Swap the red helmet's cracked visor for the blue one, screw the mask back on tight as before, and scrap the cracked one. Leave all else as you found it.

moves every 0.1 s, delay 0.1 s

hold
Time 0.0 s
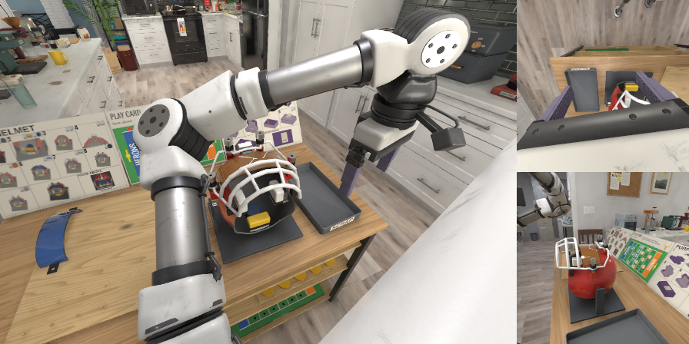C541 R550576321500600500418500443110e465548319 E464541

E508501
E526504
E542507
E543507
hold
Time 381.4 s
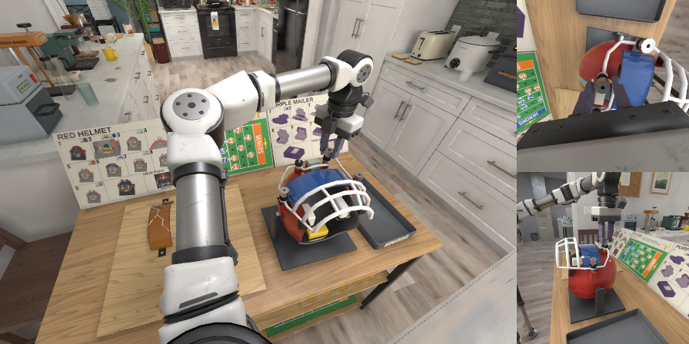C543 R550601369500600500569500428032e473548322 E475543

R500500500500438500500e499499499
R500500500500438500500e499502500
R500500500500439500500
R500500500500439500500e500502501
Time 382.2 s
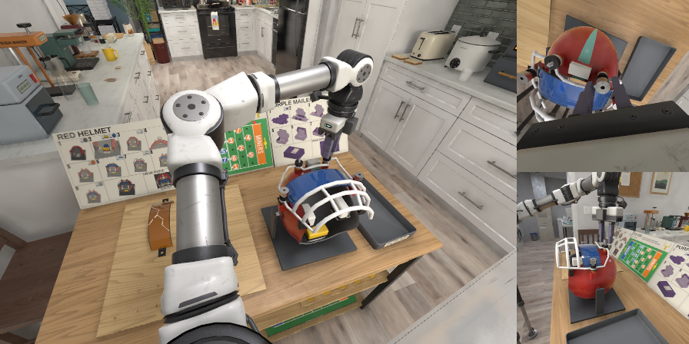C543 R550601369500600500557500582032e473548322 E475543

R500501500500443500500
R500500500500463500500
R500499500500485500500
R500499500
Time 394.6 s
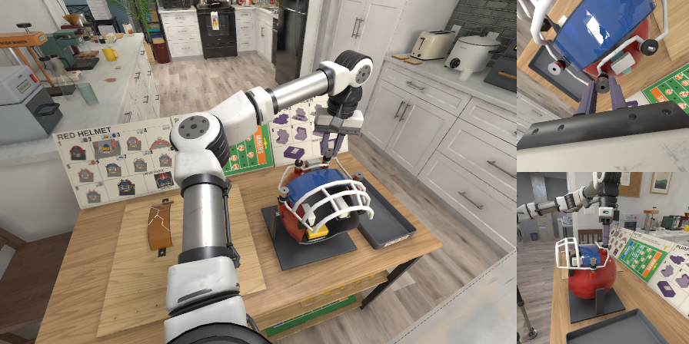C543 R550601369500600500402500520022e473560326 E475543

hold
R500500500500501500512
hold
hold
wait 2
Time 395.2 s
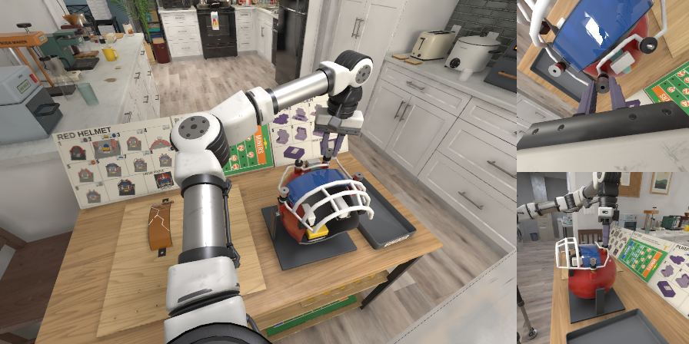C543 R550601369500600500402500522028e473560326 E475543

hold
hold
hold
R500489500
R497479498501498501500
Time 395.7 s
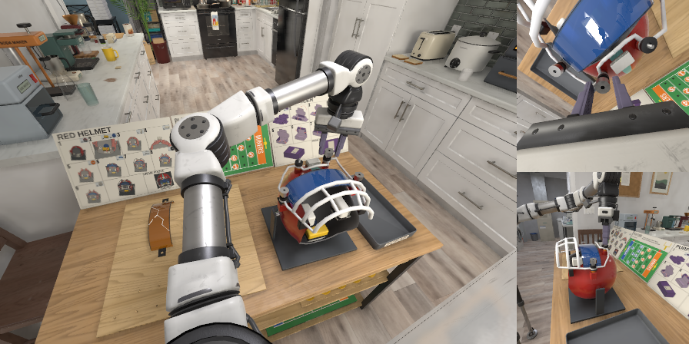C543 R550601369500600500403500523034e473560326 E475543

R484475491501487500500
R469479483500475500500
R454489476500464500500
R447498471500457500500
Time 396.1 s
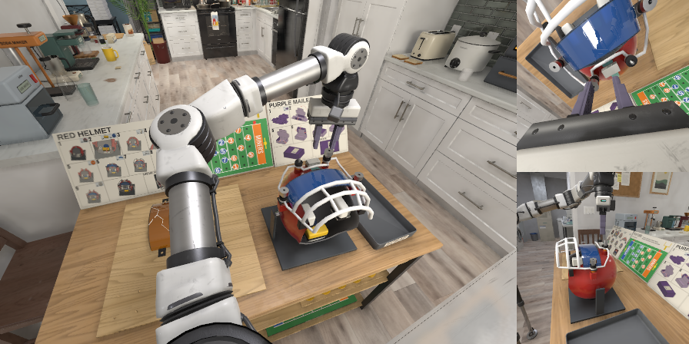C543 R541592365500600501400500499034e467555323 E475543

R443503468500454500500
R443503468499453499500
R443505468499452499500
R444508468499451500506
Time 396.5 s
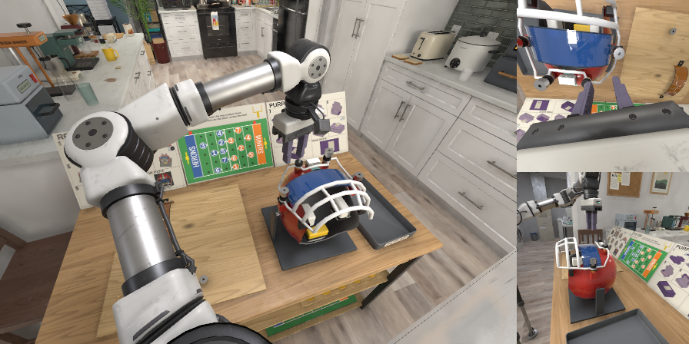C543 R518593352500600501422501438034e443552311 E475543

R445514467499450500500
R447519467500449500500
R450527467500448500500
R454533469499447500500
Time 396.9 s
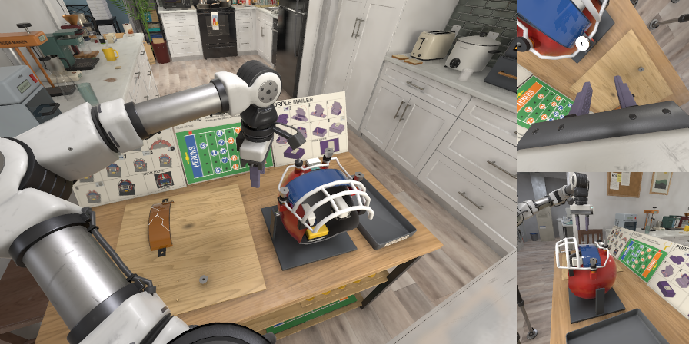C543 R496599338500600501482501402040e423550291 E475543

R459539470499447500500
R463543471500447500500
R465546471500448500500
R465547472500448500500
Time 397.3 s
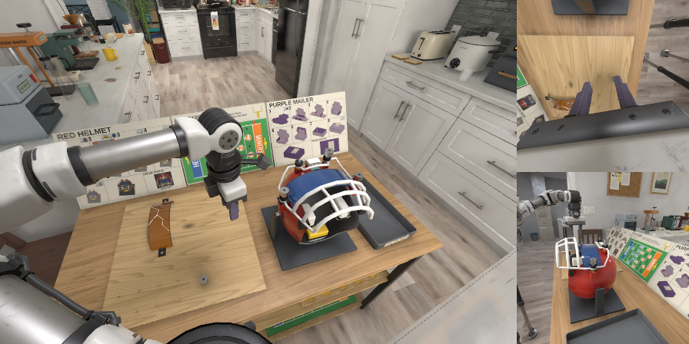C543 R479616326500600500555501416040e412550270 E475543

R466548472500448500500
R467548472501449500500
R469550474501453500500
R472552477500458500500
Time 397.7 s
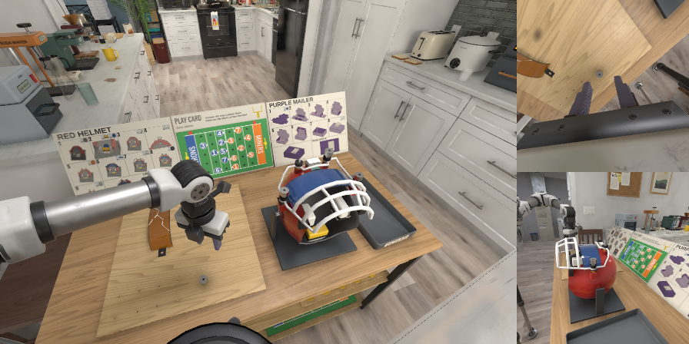C543 R466636314500600500597500475040e406552253 E475543

R480554484500471500500
R489553491500484500500
R496542497500493500500
R499528499
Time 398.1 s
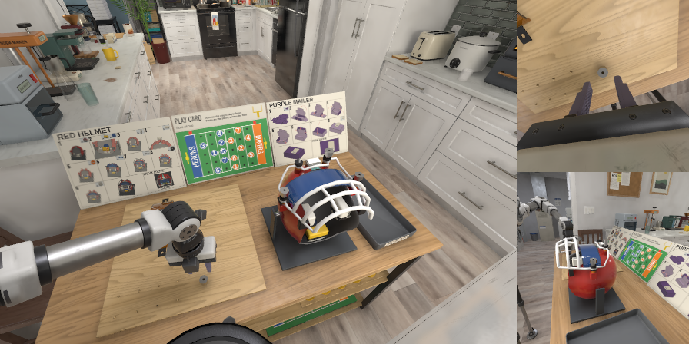C543 R459658308500600500599500511040e403561247 E475543

R500513500501500501500
R500504500
hold
hold
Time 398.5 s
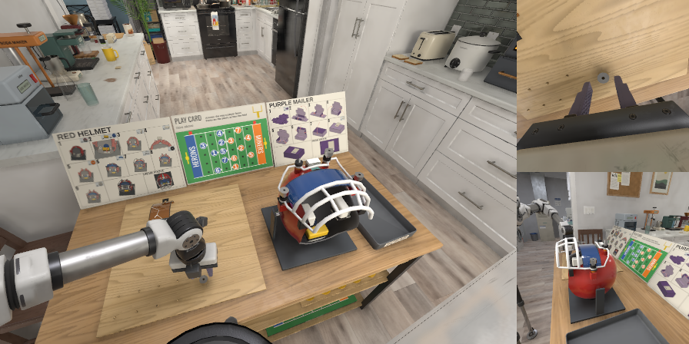C543 R459663308500600501599500512040e402566249 E475543

R500506500
R500513499499500500500
R500518499
R500519499
R500517499
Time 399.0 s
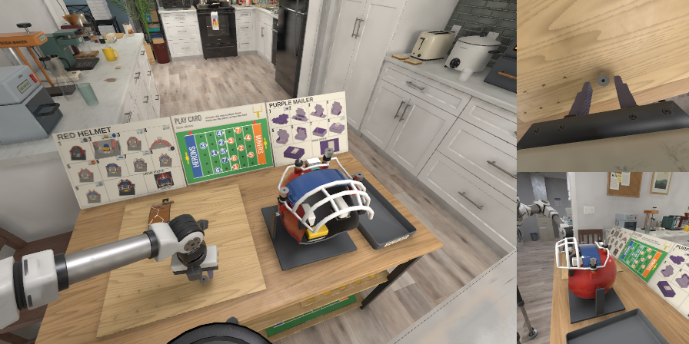C543 R459667308500600500599500512040e402569251 E475543

R500513499
R500508499
hold
hold
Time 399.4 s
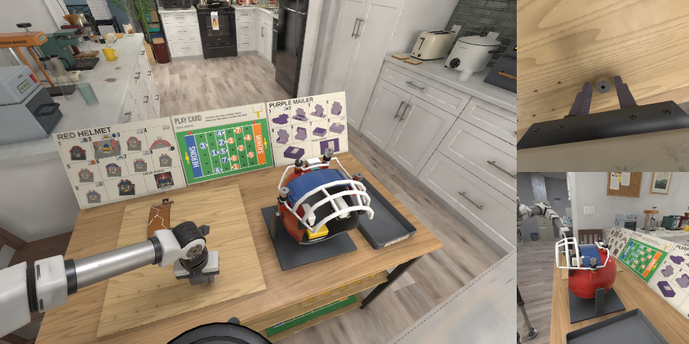C543 R459673308500600500599500512040e401573252 E475543

R500499500500500500460
hold
R500500500
hold
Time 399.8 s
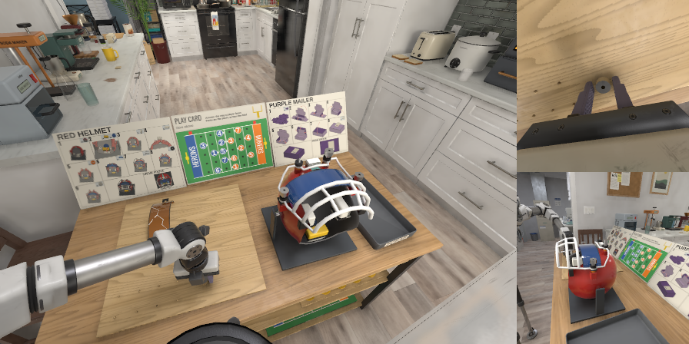C543 R459673308500600500599500512026e401573252 E475543

hold
hold
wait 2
R500490500500498500500
R501477500500496500500
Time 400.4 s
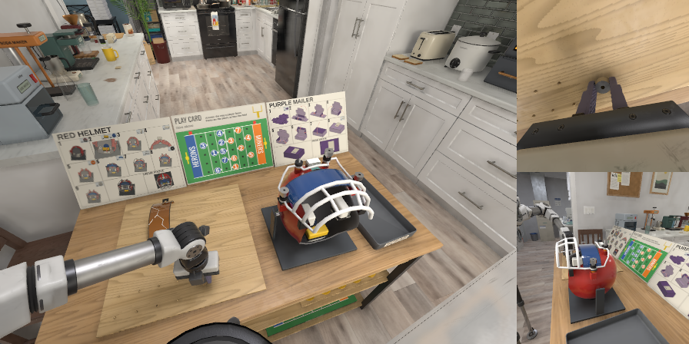C543 R459673308500600500599500512024e401573252 E475543

R501461501500493500500
R503450502500490500500
R508443508500486500500
R514442515500482500500
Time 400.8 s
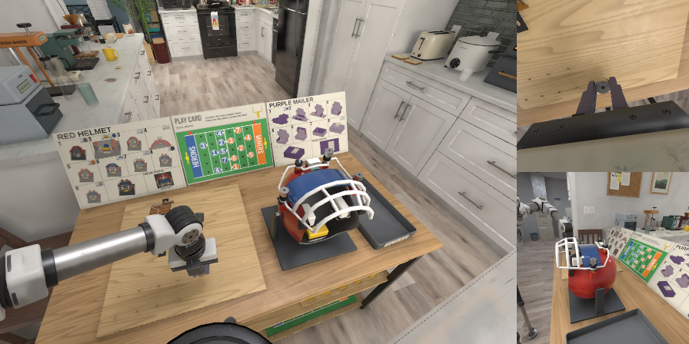C543 R459656308500600500597500524024e402563248 E475543

R521445522500479499500
R526448527500476499500e508487527
R529451531500475499500e508495534
R530453532500475500500e509499539
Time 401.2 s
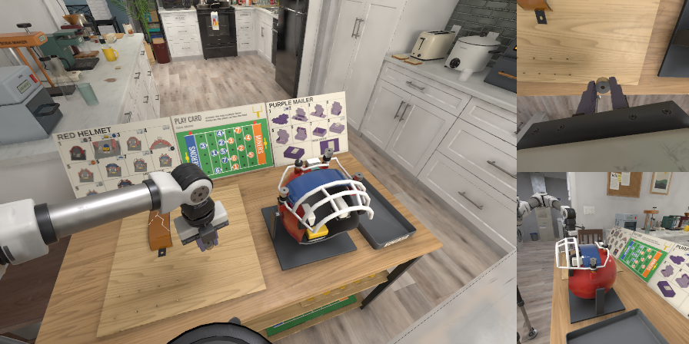C543 R468633318500600500585500553024e406553254 E475543

R530453532500475500500e512497541
R531453532500474500500e515497543
R532455533501474499500e519493542
R534457533501475499500e523494544
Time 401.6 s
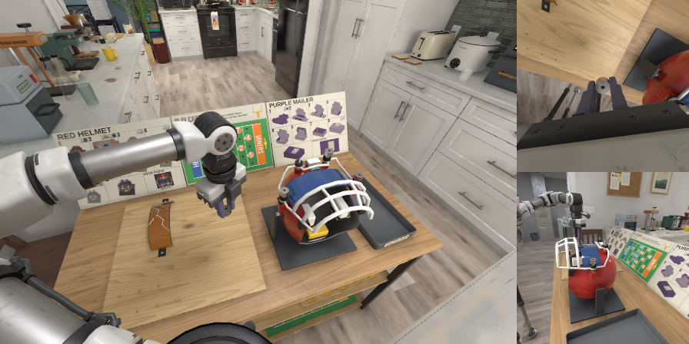C543 R480614331500600500561500579024e411552270 E475543

R537460533500476500500e528492545
R541464533500476500500e535485544
R546470533500477500500e537491545
R549474532501478500500e540494544
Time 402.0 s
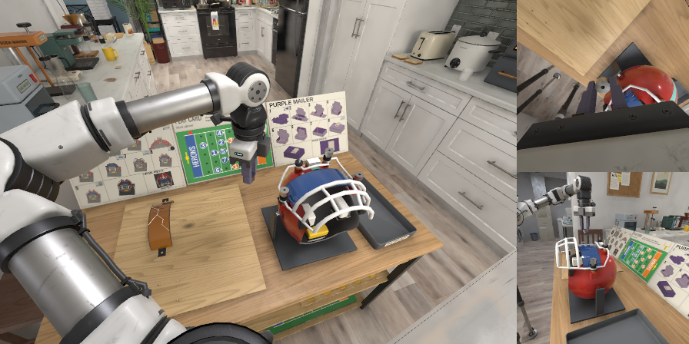C543 R496598344500600500530500595024e422547288 E475543

R551481530501480500500e544492540
R552485530501481500500
R551488528500482500500
R546492525501484499500
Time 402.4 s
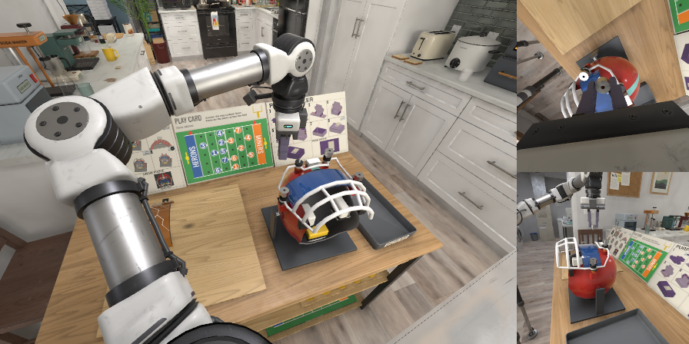C543 R517590357499600500501500600024e441543305 E475543

R531501517501490499500
R515510509501495500500
R503510503
hold
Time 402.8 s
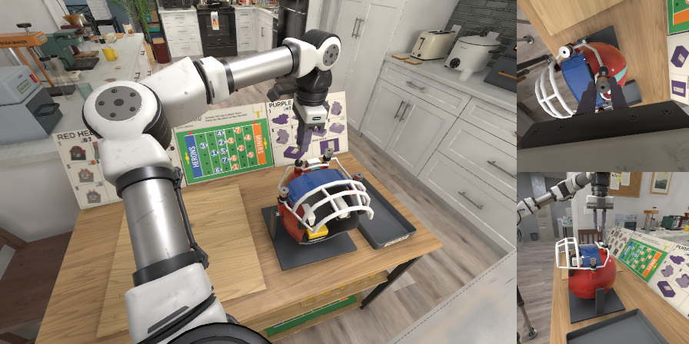C543 R528591363499600500488500599024e454542313 E475543

hold
R500500500
hold
R500502501
R500505501
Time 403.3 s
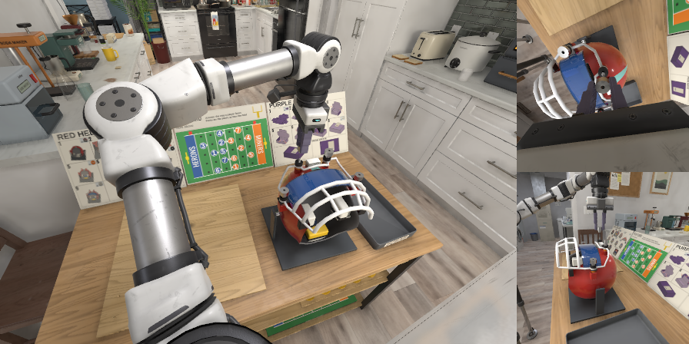C543 R528592363499600500488500599024e454542313 E475543

R500506501
R500506500
R500506500
R500506500
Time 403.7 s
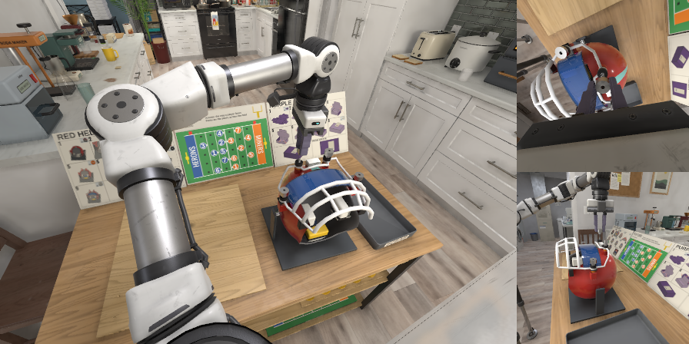C543 R528594363499600500488500599024e454543313 E475543

R500506500
R500506500
R500506500
R500505500
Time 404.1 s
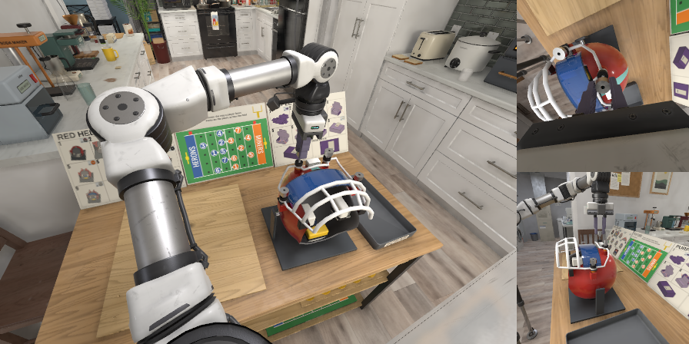C543 R528597363499600500488500599024e454544313 E475543

R500506500
R499506500
R499506500
R500505500
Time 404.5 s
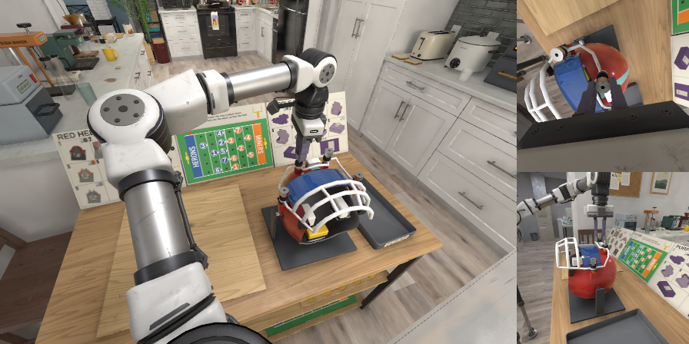C543 R528599363500600500488500599024e453545314 E475543

R500504500
hold
hold
R500501500500524500500
R500501500500549500500e497517506
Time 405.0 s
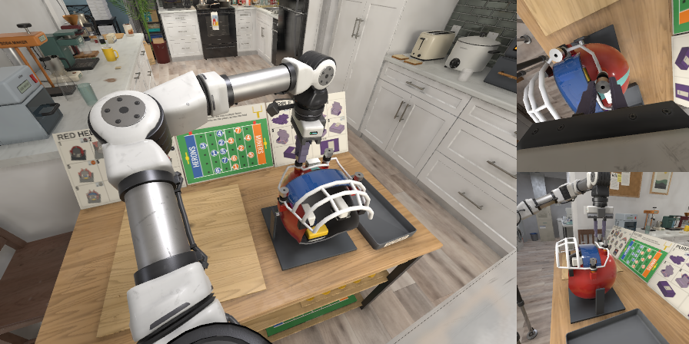C543 R528600363500600500488500599024e453545314 E475543

R500501500500561500500
R500501500499561500500
R500502500499561500500
R500502500499562500500
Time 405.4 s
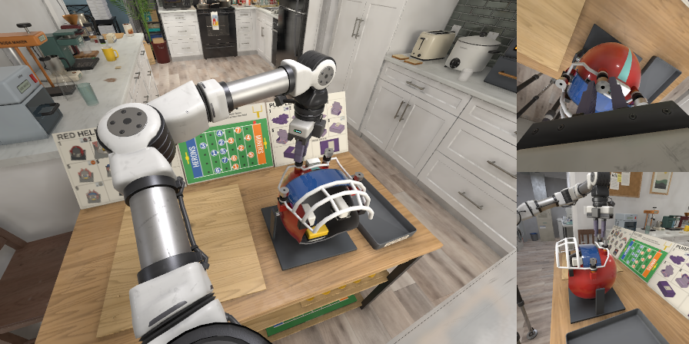C543 R528600363500600500560500580024e452552316 E475543

R500502500500562500500
R500502500499562500500
R499502500499561500500
R499502500500561500500e500506502
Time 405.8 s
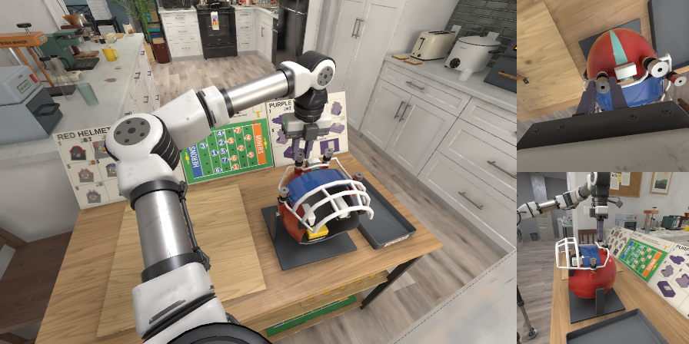C543 R528600363500600500600500505024e452557318 E475543

R499502500500562500500e500500500
R500502500500562500500
R499502500500561500500
R499502500500561501500e499498499
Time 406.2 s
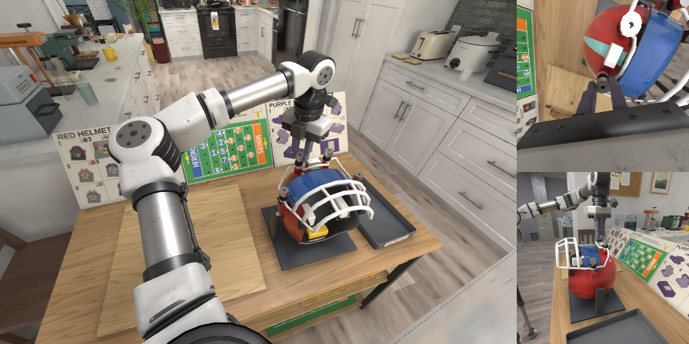C543 R528600363500600500568500427024e452558318 E475543

R499502500500562501500
R499502500500562500500
R499502500499562500500e500500500
R499502500500561501500e499495498
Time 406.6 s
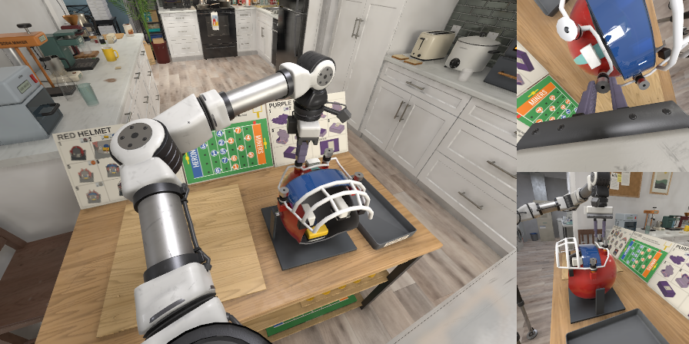C543 R528600363500600500487500401024e452560319 E475543

R499502500500561501500
R499502500499561501500e500504501
R499502500499562500500e500497499
R499502500499562500500
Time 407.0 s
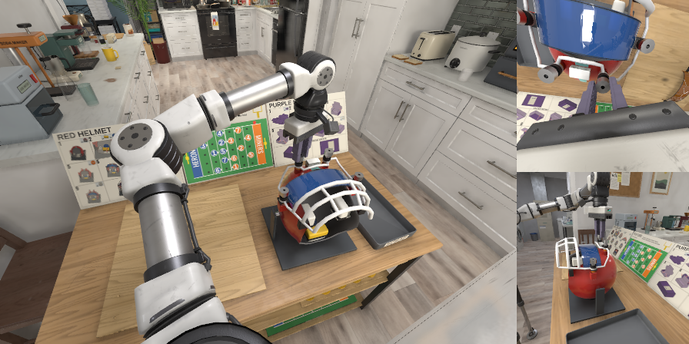C543 R528600363500600500416500446024e452559319 E475543

R499502500500562501500
R499502500500561501510e499498499
R500502500500561500508e500495499
R499502500500557501500
